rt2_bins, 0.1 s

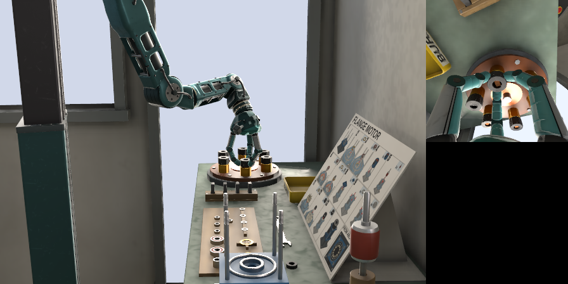R 467 127 76, 0 0 -100, -44 90 0, 28, tips 0 -22 151, 20 11 151, -19 11 151. Camera -9 -1375 505, 23 95 -23, 97 -24 -2

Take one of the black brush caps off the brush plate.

0 128 128 131 128 128 128 232 128 128 128 128 128 128 128 128 128
